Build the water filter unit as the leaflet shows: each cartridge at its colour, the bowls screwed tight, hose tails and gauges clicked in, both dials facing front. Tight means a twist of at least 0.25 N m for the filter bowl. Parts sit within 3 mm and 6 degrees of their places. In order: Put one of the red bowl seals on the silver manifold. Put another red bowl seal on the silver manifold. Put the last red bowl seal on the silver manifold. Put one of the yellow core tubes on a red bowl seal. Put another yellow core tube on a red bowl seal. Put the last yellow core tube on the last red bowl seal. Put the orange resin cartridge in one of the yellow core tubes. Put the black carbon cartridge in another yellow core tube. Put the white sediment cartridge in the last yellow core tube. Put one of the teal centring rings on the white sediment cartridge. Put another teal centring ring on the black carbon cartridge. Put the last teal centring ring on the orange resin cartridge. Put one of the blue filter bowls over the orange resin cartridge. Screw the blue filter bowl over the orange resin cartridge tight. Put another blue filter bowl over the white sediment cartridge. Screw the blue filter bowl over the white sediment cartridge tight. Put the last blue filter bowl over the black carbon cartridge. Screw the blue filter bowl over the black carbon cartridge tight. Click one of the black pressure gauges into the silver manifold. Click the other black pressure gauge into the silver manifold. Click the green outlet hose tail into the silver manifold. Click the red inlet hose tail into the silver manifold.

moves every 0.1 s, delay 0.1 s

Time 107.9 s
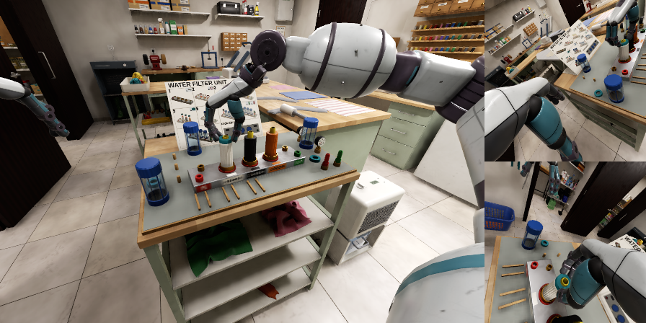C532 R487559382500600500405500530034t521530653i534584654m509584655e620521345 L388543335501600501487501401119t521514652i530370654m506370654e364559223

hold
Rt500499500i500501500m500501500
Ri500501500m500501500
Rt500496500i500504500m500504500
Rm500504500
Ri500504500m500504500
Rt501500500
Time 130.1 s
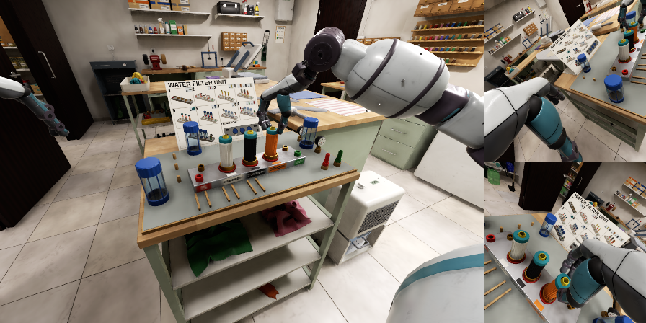C532 R526558398500600500433500574035t521531653i534587655m509586655e639544331 L388543335501600501487501401119t521514652i530370654m506370654e364559223

Rt500495500i500505500m500505500
hold
Ri500503500m500503500
Ri500499500
R501494501
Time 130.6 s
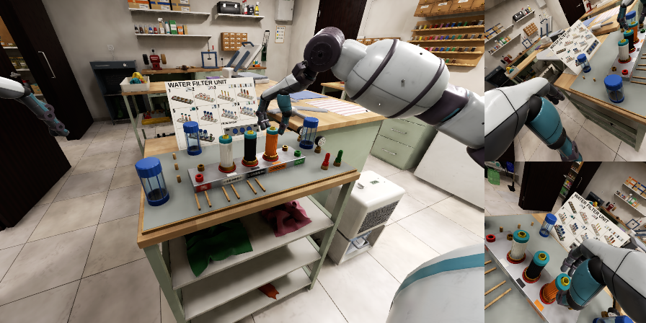C532 R526558398500600500433500574044t521526653i534591655m509591655e639544331 L388543335501600501487501401119t521514652i530370654m506370654e364559223

R502484502
R507477506
R517476514500499500500
R528481523500497500500t500496500i500504500m500503500
R537489531500496500500t500493500i500507500m500506500
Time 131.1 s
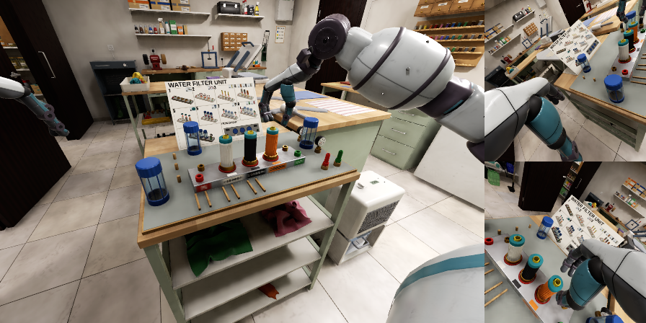C532 R530549403500600500432500573044t521526653i534590655m509591655e639542332 L388543335501600501487501401119t521514652i530370654m506370654e364559223

R542495535500495500500t500490500i499510500m500509500
R543498537500495500500t500489500i499510500m500510500
R543499537501496499500i500508500m500508500
R543500536501496499500i500504500
R543500535500496500500
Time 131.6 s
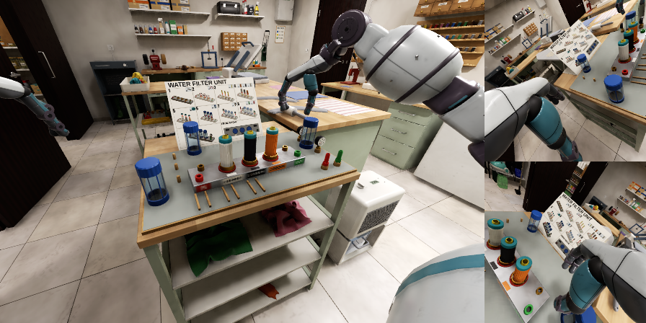C532 R554547423500600500425500567071t521512653i534604655m509604655e639545331 L388543335501600501487501401119t521514652i530370654m506370654e364559223

R542502534500496500500
R536507531501496499500
R528514525501497499500
R518518516501498499500
R509520508
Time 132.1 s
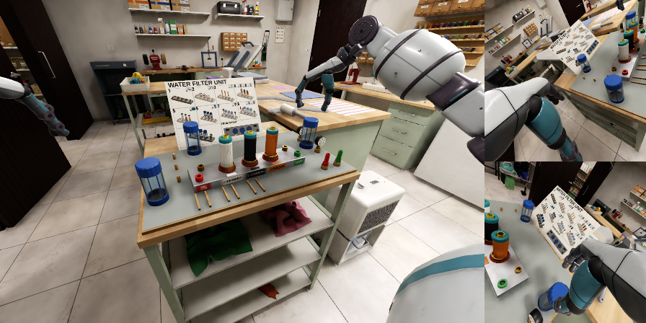C532 R570551436499600500421500562072t521512653i533604655m509604655e639543332 L388543335501600501487501401119t521514652i530370654m506370654e364559223

R503516502
R500509500
R499503500500500500500
R500501500
hold
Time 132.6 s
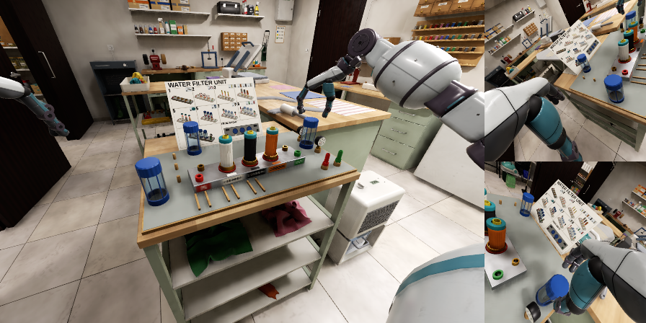C532 R572557437500600500421500562072t521512653i533604655m509604655e639545331 L388543335501600501487501401119t521514652i530370654m506370654e364559223

hold
hold
R500506500t501502500
R501513500t501506500i500498500m500498500e504503497
R501518500t500502500i500499500
R501518500t500503500
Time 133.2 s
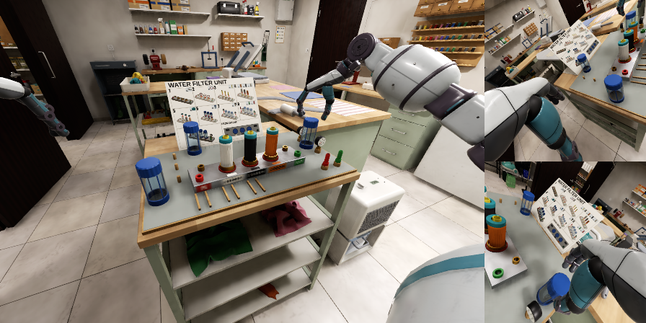C532 R572563437500600500421500562067t522515653i533603655m509603655e640547330 L388543335501600501487501401119t521514652i530370654m506370654e364559223

R500515500t500509500i500496500m500495499
R500512500t500502500i500497500m500497500
Rt500502500i500498500m500498500
R500503499t500497500i500498500m500499500
hold
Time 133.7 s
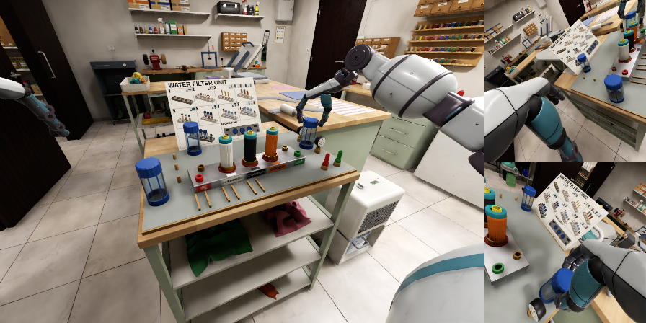C532 R572567437500600500421500562060t521519653i533599655m509599654e641549329 L388543335501600501487501401119t521513652i530370654m506370654e364559223

R500500500t500502500i500497500m500497500
Rt500504500i500495500m500495500
Rt500504500i500495500m500495500
Rt500499500i500495500m500495500
Rt500505500i500498500m500498500
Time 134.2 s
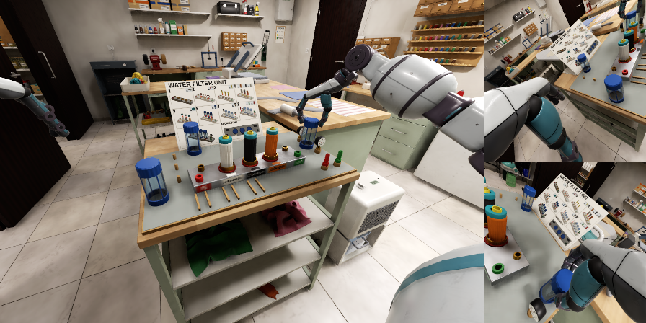C532 R572566437500600500421500562055t521519653i533594655m509594655e641549329 L388543335501600501487501401119t521514652i530370654m506370654e364559223

Rt501516498i500494499m500495499
Rt502526495i499490498m500491497
Rt502526495i499488498m500489497
Rt502527494i499486497m499486496
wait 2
R499489499m500487497
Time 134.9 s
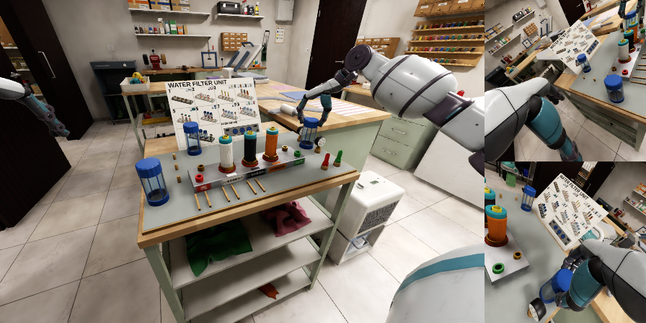C532 R572567437500600500421500562051t522522653i534594654m508594654e641549329 L388543335501600501487501401119t521514652i530370654m506370654e364559223

R497478497
R489467491500499500500
R481463485499497500500
R474462479500497500500
R471465476500497500500
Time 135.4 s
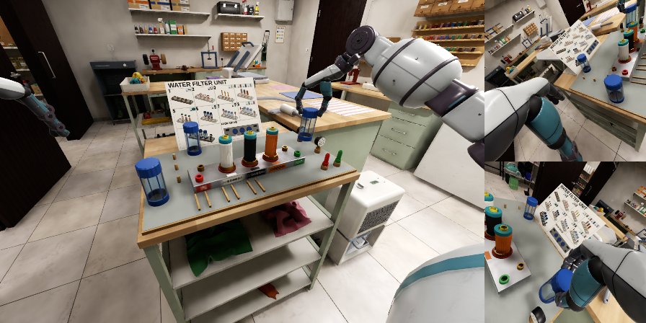C532 R564550430500600500419500559051t522522653i534594654m509594654e639544331 L388543335501600501487501401119t521513652i530370654m506370654e364559223

R468469473499496500500
R467470472499496500500
R466471472499496500500
R466471472500496500500
R467470472500496500500
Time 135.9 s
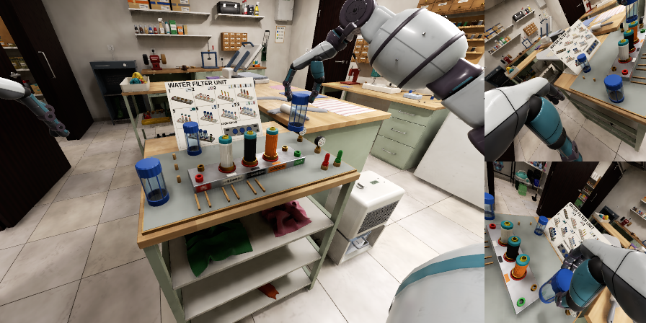C532 R548536417500600500416500554051t522522653i534594654m509594654e636536333 L388543335501600501487501401119t521514652i530370654m506370654e364559223

R467471473499496500500
R468472473499497501500e490480507
R469474474499497501500e490484507
R472480477499497500500e491484505
R476487481500497500500
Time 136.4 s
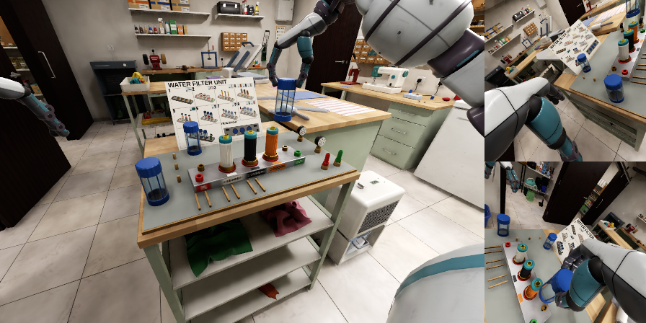C532 R531521403501600499413501548051t522522653i534594654m509594654e632525336 L388543335501600501487501401119t521514652i530370654m506370654e364559223

R482498485500498501500
R488508489
R495514495499499501500
R499515499
R500511500
